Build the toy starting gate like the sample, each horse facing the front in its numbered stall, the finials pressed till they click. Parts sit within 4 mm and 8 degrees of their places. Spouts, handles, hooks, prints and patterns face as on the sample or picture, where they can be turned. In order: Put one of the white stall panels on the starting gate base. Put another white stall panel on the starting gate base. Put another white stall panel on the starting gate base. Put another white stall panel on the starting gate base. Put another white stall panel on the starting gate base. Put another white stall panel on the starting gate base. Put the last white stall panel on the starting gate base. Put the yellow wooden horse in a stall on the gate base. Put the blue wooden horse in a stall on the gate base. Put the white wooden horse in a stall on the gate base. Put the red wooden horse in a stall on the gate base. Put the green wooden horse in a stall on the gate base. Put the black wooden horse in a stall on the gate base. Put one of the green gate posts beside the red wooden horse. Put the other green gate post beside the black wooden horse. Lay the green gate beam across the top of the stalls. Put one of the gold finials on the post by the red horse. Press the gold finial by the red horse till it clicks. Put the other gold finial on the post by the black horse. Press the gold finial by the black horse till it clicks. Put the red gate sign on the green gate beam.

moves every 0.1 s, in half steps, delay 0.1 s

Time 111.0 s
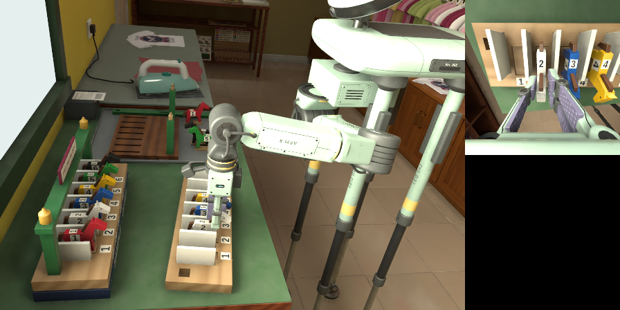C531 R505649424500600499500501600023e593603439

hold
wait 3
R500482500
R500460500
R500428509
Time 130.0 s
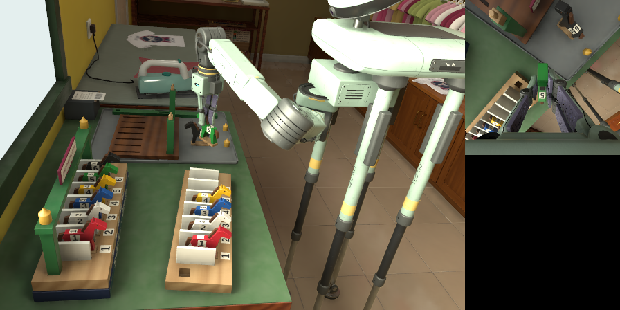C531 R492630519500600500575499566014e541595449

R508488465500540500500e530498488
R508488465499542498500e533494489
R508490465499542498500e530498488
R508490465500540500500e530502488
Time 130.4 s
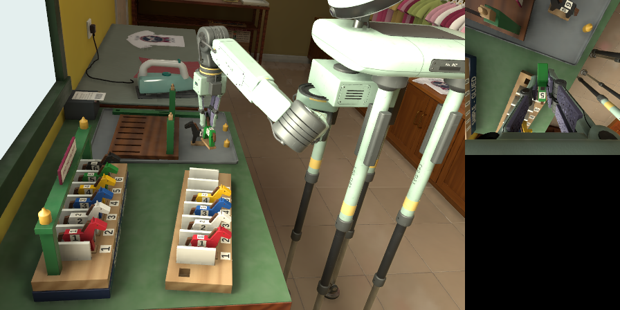C531 R494628512500600500591500542014e548595446

R508490465500542500500e533496491
R507492464500542500500e536492492
R506492466498542501500e538484496
R507492468500540500500e530498493
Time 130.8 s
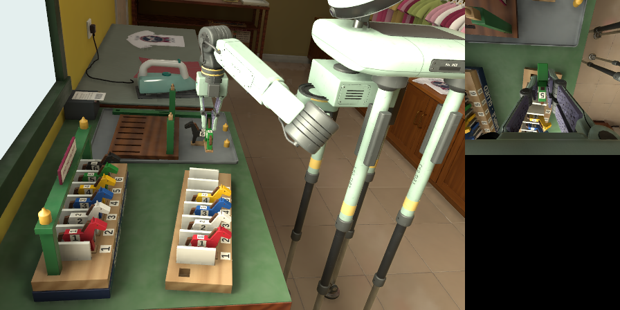C531 R495626505500600500599500514014e555594444

R508492465499540498500e528500494
R507492464500542500500e530500493
R508490465498542501500e525502493
R509490467498540501500e529496495
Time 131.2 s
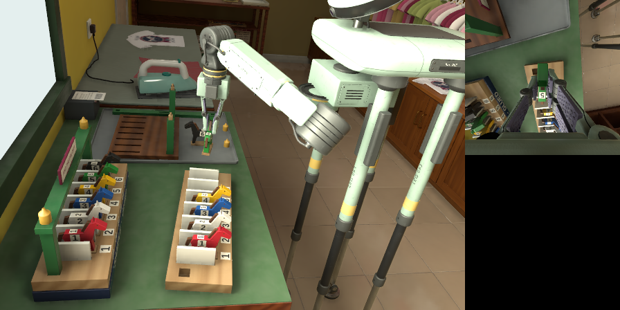C531 R497625498500600500599500485014e561594443

R508492465500542500500e530496497
R506492466499540498500e535488499
R508492465500542500500e530496499
R508494465500540500500e525502497
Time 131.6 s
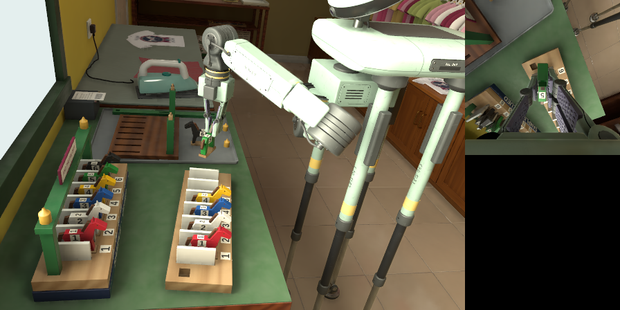C531 R499623491500600500590500457014e567593442

R508494465500540500500e528498498
R506494466498540501500e529492500
R508496465498542501500e532488503
R508498465500542500500e523502498
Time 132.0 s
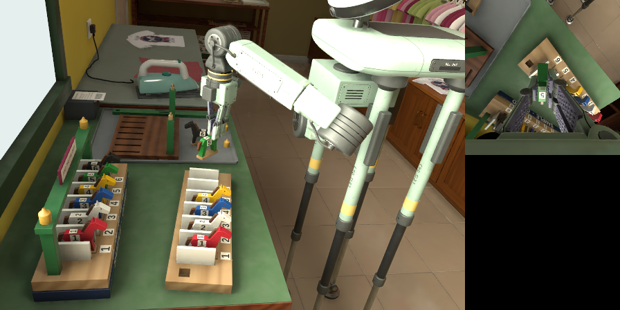C531 R500622484500600500574500433014e573593442

R507498464499542498500e522502499
R506500466500540500500e524500500
R508502465498540501500e523506498
R508504465500542500500e527500501
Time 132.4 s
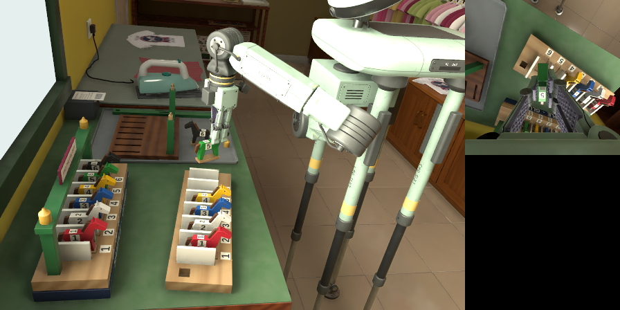C531 R502622477500600500552500414014e578593442

R508508465500542500500e522502501
R507512468500540500500e515516495
R509518467498540501500e517518494
R506530466498540501500e522514496
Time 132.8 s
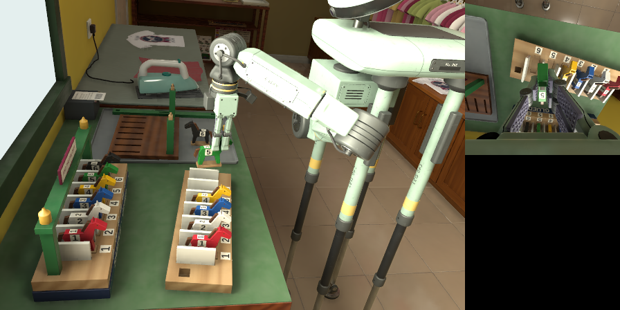C531 R504624470500600500525500403014e583594441

R507538468500538500500e522520494
R505546478500528500500
R503544488500516500500
R500528496
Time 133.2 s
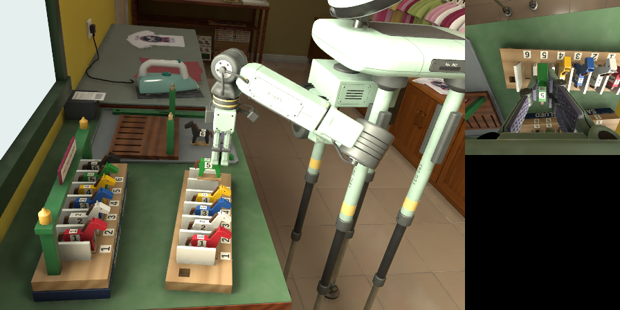C531 R505632464500600500502500400014e587599440

hold
R500500500
hold
R502504499
R502518499
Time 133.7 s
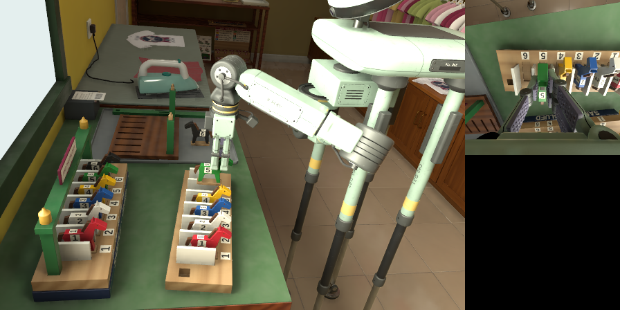C531 R505634464500600500501500400014e587602439

R500536500
R500548500
R500552500
R500542500
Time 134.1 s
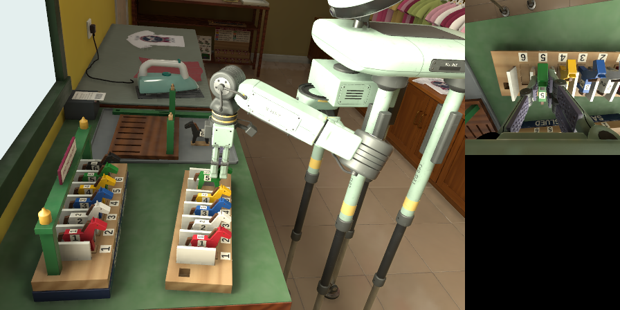C531 R505642464500600500501500400014e588605438

R500528500
R500520500
R500518500
R500512500
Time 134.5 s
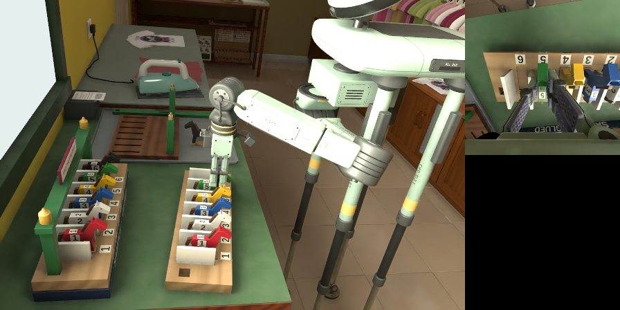C531 R505648464500600500501500400014e589609437

hold
hold
R500502500500500500512
hold
hold
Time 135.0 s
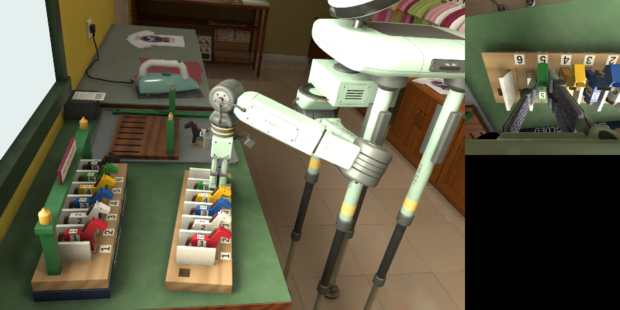C531 R505649464500600500501500400015e589610437

hold
hold
hold
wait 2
R500484500
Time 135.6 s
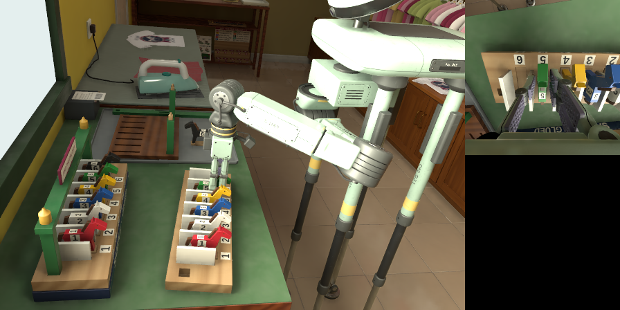C531 R505649464500600500501500400026e589610437

R500464500e498476505
R499436507e493460508
R495416518e483450510
R488418545500498500500e468444513
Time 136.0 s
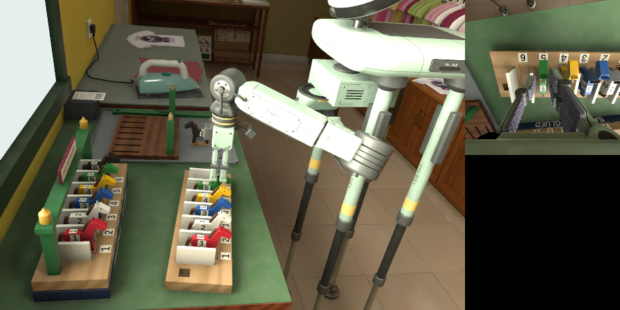C531 R505640465499600500501500400026e588606438

R483434572502498499503e457444516
R477456592502496499500
R473472603
R474488605500496500500
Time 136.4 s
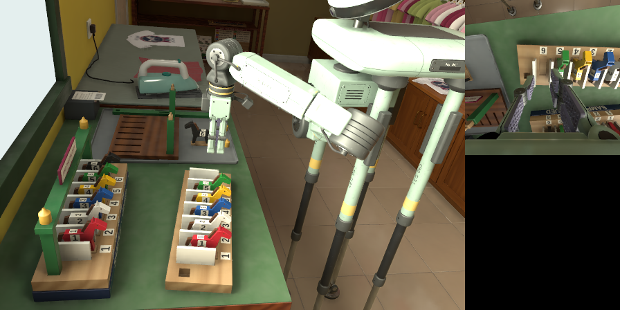C531 R501627480500600500503500400030e580594441

R473496608e434456524
R473504608500496500500e430462526
R474510605e413490521
R473514608503496501500e403502523
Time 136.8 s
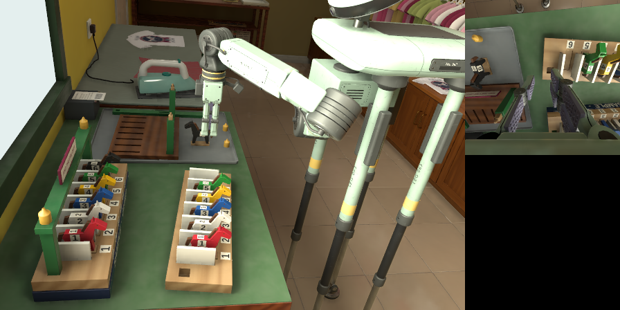C531 R495627501500600499506499400030e566586446

R473514608503496501500e395512527
R473516608e397508535
R473518608502498499500e390518543
R473520603500496500500e402510550
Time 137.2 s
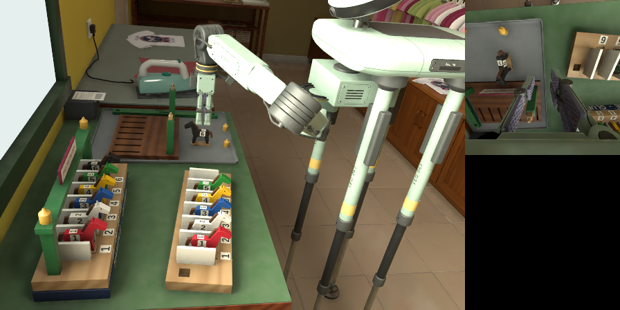C531 R490630523500600499508499400029e545587451

R475524602501496502500e405516556
R476530600501496502500e410520557
R478534590e422518556
R483536563
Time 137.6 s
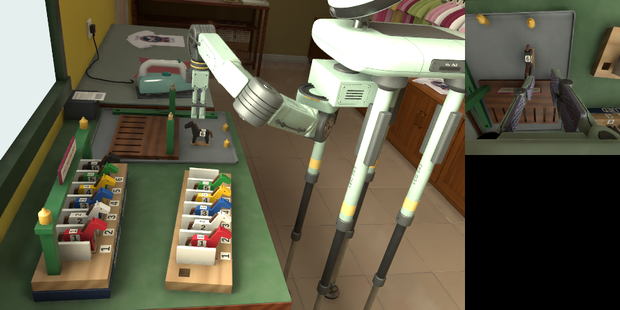C531 R484635544500600499510499401029e524589462

R490530536
R495520513503498501500
R500508504
hold
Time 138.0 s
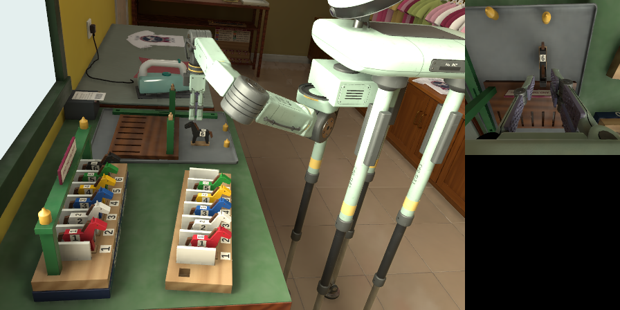C531 R482641551500600500511500401029e517591469

hold
R499516498
R499532498
R499548498
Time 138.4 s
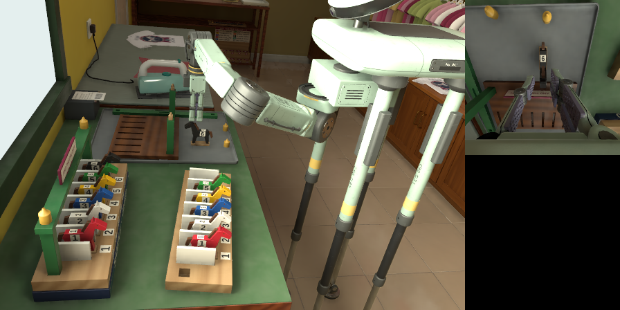C531 R482642551500600500511500401030e517592468

R500554500
R500546500
R500532500
R500516500
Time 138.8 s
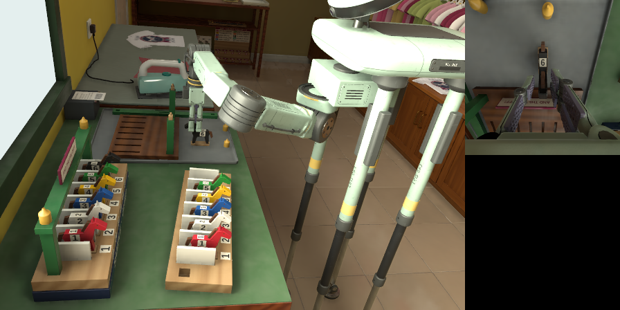C531 R482652551500600500511500401029e516596467

hold
R500500500
R500500500500500500477
hold
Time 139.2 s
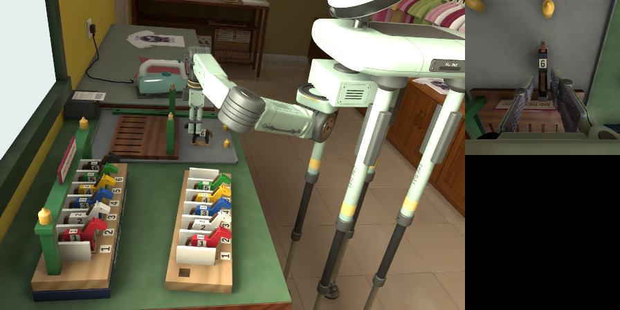C531 R482653551500600500511500401029e515597467

R500500500
hold
hold
hold
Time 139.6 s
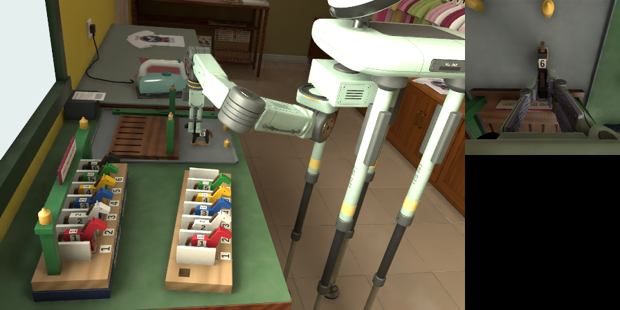C531 R482653551500600500511500401015e515597467

hold
hold
hold
hold
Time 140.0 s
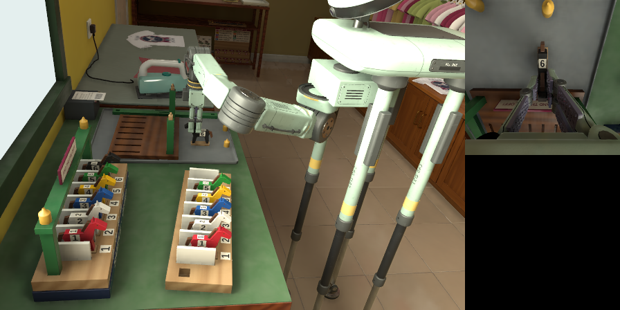C531 R482653551500600500511500401014e515597467

R500486496500496500500
R502472490500490500500
R507464481500478500500
R510466473500468500500
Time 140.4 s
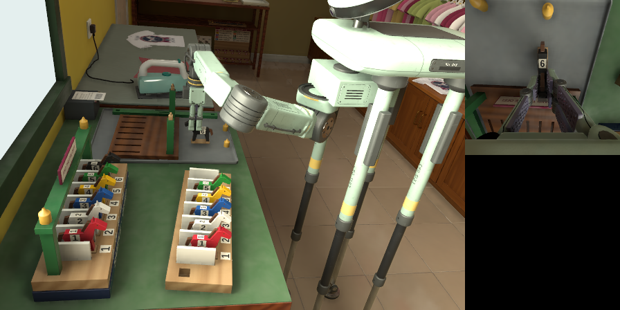C531 R483650550500600500516500401014e516596466

R510470469500462500500e523498478
R508474465499460498500e520508477
R508478465499460498500e525500477
R511478466500460500500
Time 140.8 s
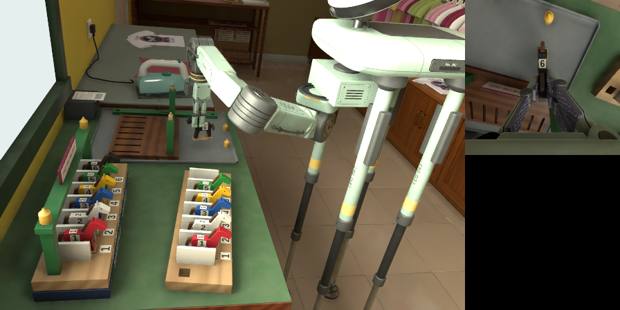C531 R485644543500600500542500409014e522595462

R511478466498462501500
R511482466499462498500
R511482466499460498500
R511482466500460500500
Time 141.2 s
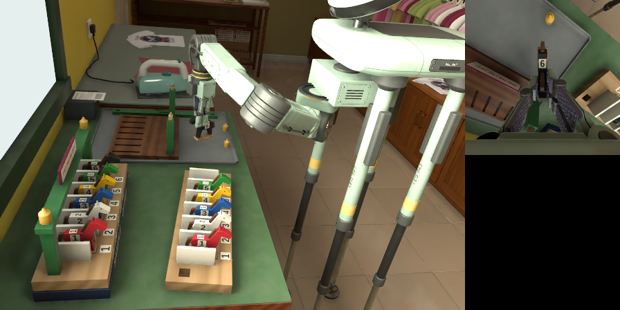C531 R487640536500600500565500424014e529591458

R511482466500460500500e526506479
R508482465500460500500e521516479
R508484465500460500500e526506481
R510484464500460500500
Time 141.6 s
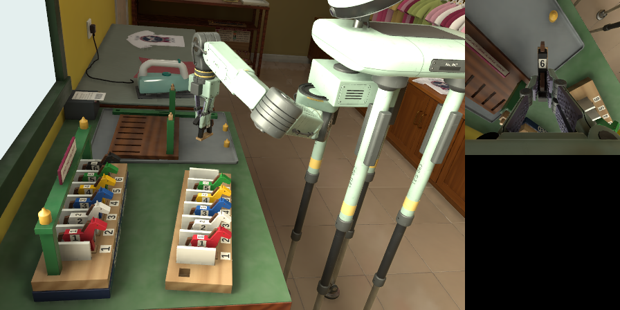C531 R489636529500600500584500446014e535591454

R511484466500460500500
R511486466499460498500
R509484467499460498500
R509484467500460500500
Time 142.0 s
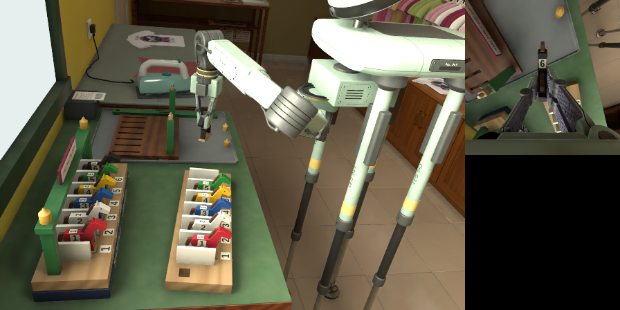C531 R491633522500600500596500471014e543589451

R511484466500460500500
R510486464500460500500e532500487
R510486464499460498500e524514485
R510486464500460500500e525508488
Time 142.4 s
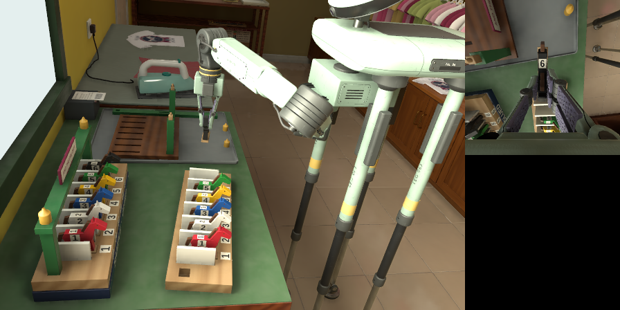C531 R493630515500600500600500500014e551587449

R511486466500460500500
R511486466500460500500
R509486467500462500500
R508486465499460498500
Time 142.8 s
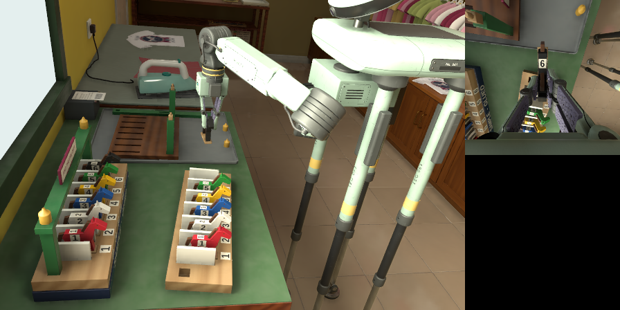C531 R496627508500600500596500528014e557587447

R511486466499460498500
R511488466500462500500
R511488466498460501500e527508492
R511488466498460501500e519516489
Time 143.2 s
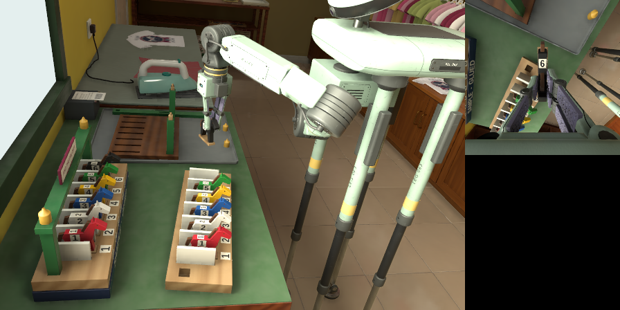C531 R498625501500600500584500553014e566584447

R509490467500460500500
R508490465500460500500e523508493
R511492466500460500500e517518490
R511494466500460500500e521512493
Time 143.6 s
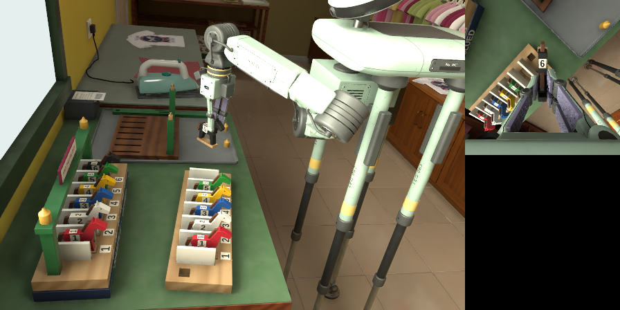C531 R500622494500600500566500575014e570586445

R510496464499460498500
R511498466499460498500e528500498
R511502466500460500500e527506496
R508504465500462500500e527508496
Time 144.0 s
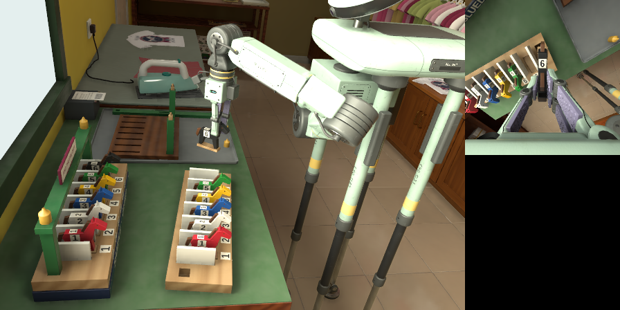C531 R502622488500600500542500591014e575587444

R510510464500460500500e526512494
R511516466500460500500e526512494
R510532469498462501500
R509544472498466501500
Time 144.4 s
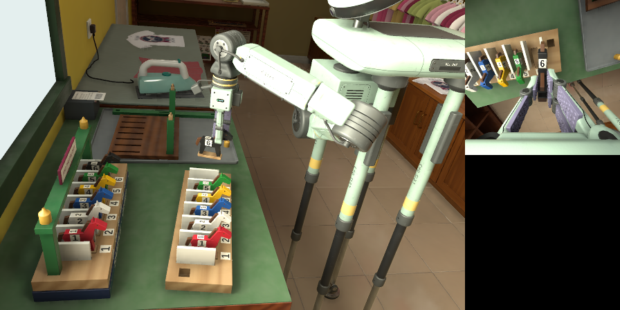C531 R504624480500600500515500599014e581590443

R506550480500476500500
R503544488500488500500
R500528496500496500500
hold
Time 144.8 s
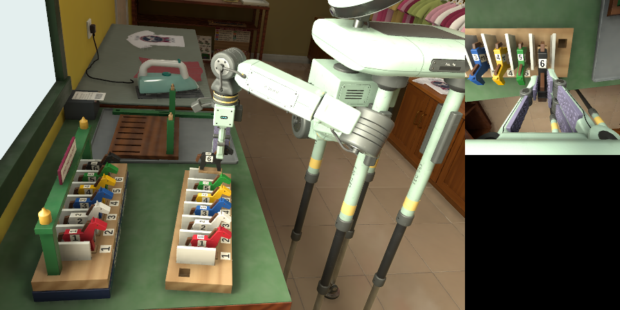C531 R505634477500600500500500600014e586593442

hold
hold
R500518500
R500536500
R500552500
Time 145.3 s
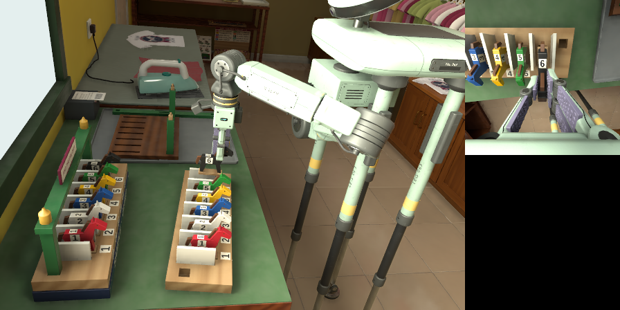C531 R505635477500600500500500600014e586594442

R498550501
R499542503
R500528500
R502520499
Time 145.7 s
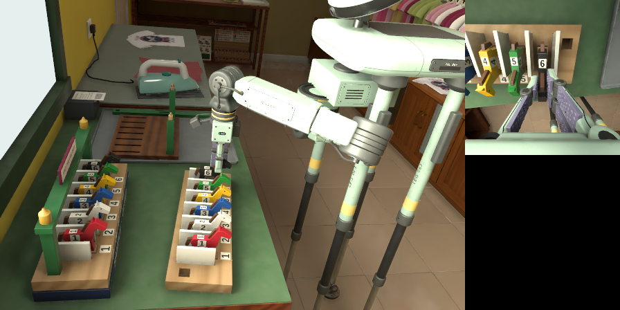C531 R505645477500600500500500600014e586598440

R500518500
R500512500
hold
hold
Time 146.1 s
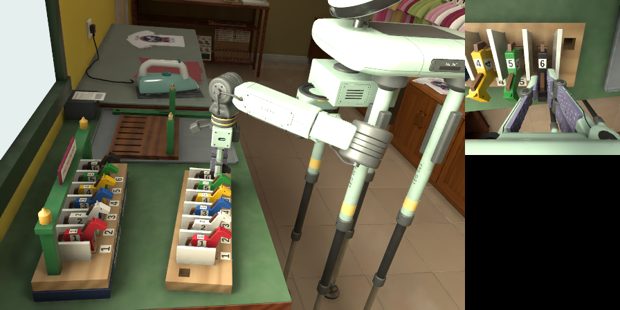C531 R505649477500600500500500600014e586599439

R500502500500500500512
hold
hold
hold
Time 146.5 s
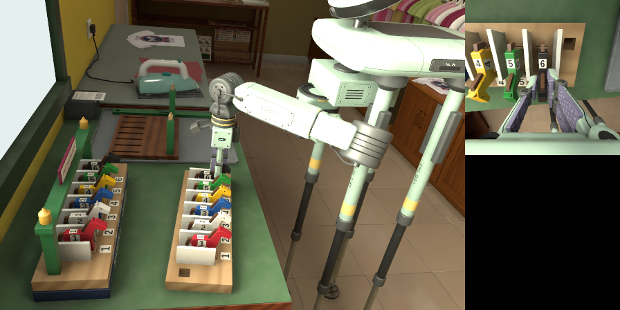C531 R505649477500600500500500600020e586600439

R500500500
hold
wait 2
R500480500
R498458501
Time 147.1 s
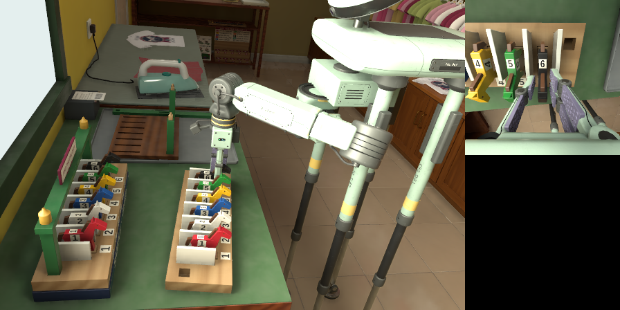C531 R505649477500600500500500600026e586600439

R492428511
R482412524
R464414546499498498500
R445426567499496498510e406466515
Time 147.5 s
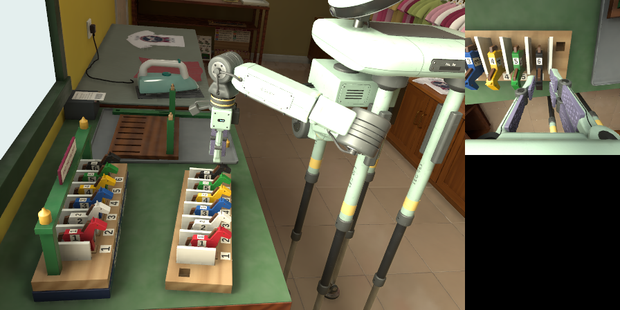C531 R502634480500600500500500600026e584593441

R435446583500494500500e389476518
R429460588500494500500
R430470590500494500500e392472537
R427476594501496502500e386488540
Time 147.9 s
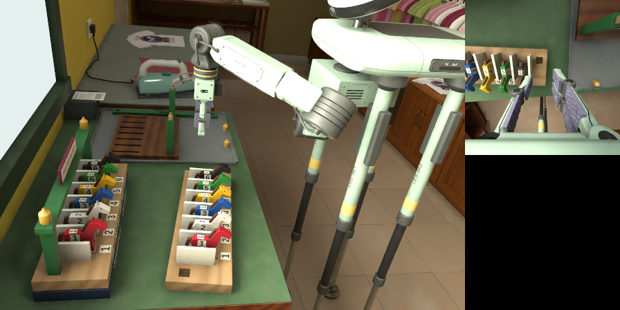C531 R489623496501600499496501600036e563585446

R426484592501494502500e391494544
R426488592501494502500e389504550
R428496591501494502500e396506555
R431506588e410502557
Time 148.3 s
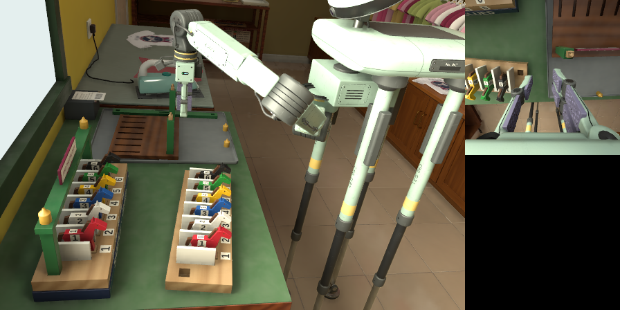C531 R474619515500600500492500600036e540583455

R451520560501496502500
R472526535
R486522513
hold
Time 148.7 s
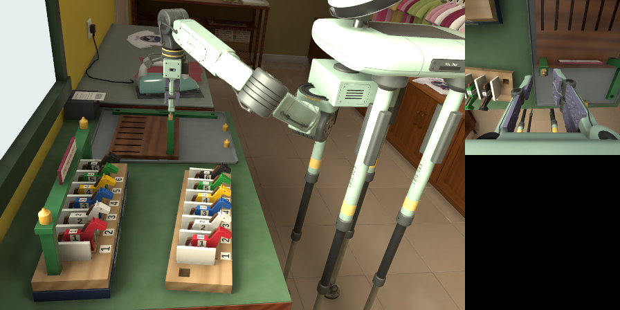C531 R465623527500600500490500599036e526584464

hold
hold
R500514500500498500500
R500530500
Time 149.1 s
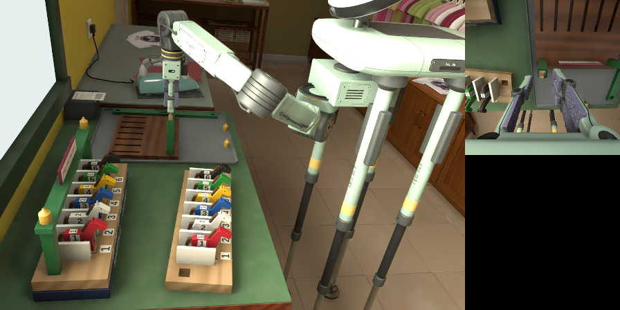C531 R464624527500600500490500599036e526584464

R500548500
R499556498
R500560500
R500556500
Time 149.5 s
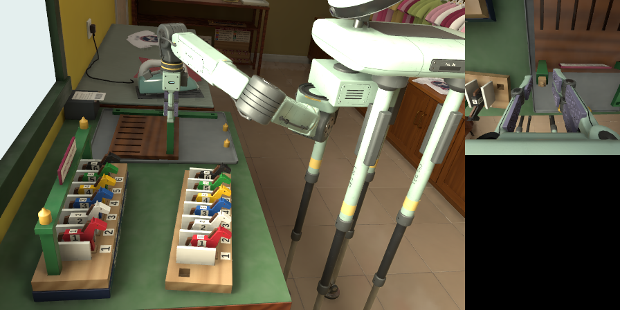C531 R464634527500600500489500599036e526588462

R500544500
R500528500
R500512500
hold
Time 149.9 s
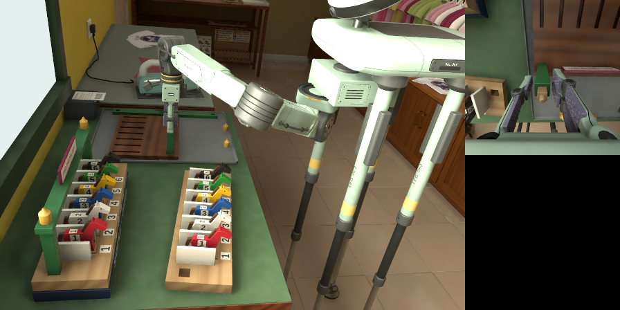C531 R464642527500600500489500599036e525591461

hold
R500500500500500500475
hold
hold
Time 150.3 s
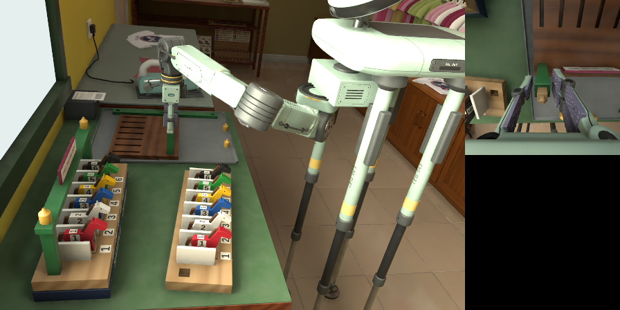C531 R464642527500600500489500599033e525592460

hold
hold
hold
hold
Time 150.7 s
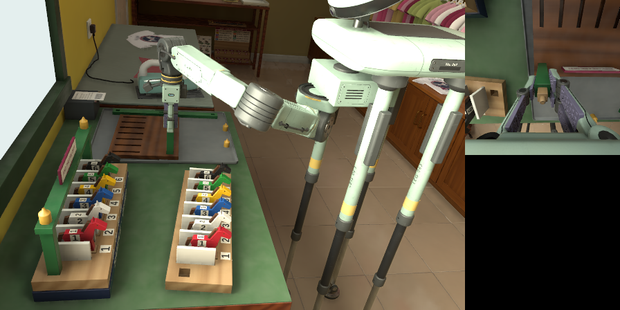C531 R464642527500600500489500599022e525592461

hold
hold
hold
R502484499
R502464495
